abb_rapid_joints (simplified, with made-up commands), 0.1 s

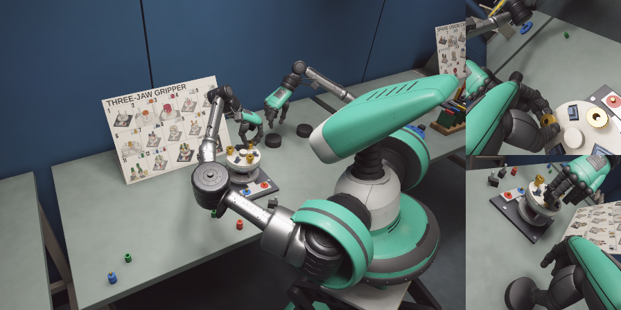R joints 79 63 -44 91 109 -92 -50, 519 -279 113, 0 0 -100, 18 98 0, 21, tips 15 22 124, 15 72 126, 6 44 74, -10 40 66, -21 39 59. L joints 108 11 -77 68 121 -84 -58, 502 -89 136, 0 0 -100, 46 89 0, 14, tips 26 -31 123, 25 -61 125, 7 -59 124, -10 -43 56, -22 -42 51. Torso joints 163. Base. Camera -62 700 840, 49 -61 -62, -77 -64 2
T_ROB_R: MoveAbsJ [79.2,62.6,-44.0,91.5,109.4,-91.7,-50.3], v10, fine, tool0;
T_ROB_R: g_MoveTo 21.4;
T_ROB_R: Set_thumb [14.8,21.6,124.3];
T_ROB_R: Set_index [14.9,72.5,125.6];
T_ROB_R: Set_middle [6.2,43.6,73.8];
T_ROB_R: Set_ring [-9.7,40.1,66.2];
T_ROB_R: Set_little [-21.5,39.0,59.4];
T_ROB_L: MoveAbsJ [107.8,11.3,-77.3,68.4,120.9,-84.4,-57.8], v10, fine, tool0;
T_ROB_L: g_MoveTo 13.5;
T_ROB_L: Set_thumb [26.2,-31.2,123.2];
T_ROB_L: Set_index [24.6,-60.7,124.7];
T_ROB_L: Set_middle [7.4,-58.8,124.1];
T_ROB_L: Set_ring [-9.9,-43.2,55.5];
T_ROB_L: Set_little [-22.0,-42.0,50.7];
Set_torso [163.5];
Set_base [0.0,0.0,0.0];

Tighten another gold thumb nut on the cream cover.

T_ROB_R: MoveAbsJ [79.2,62.7,-44.0,91.7,109.4,-91.7,-50.2], v10, fine, tool0;
T_ROB_R: g_MoveTo 21.7;
T_ROB_R: Set_thumb [14.4,21.1,124.6];
T_ROB_R: Set_index [14.4,71.4,125.6];
T_ROB_R: Set_middle [6.1,43.5,73.9];
T_ROB_R: Set_ring [-9.8,40.5,65.6];
T_ROB_R: Set_little [-20.9,38.8,59.2];
T_ROB_L: MoveAbsJ [107.7,11.9,-77.2,69.3,120.6,-83.9,-56.8], v40, fine, tool0;
T_ROB_L: g_MoveTo 0.0;
T_ROB_L: Set_thumb [13.0,-66.8,106.2];
T_ROB_L: Set_index [20.7,-41.8,116.7];
T_ROB_L: Set_middle [4.9,-43.2,115.4];
T_ROB_L: Set_ring [-10.0,-42.9,55.5];
T_ROB_L: Set_little [-21.3,-41.1,51.4];
Set_base [0.0,0.2,0.0];
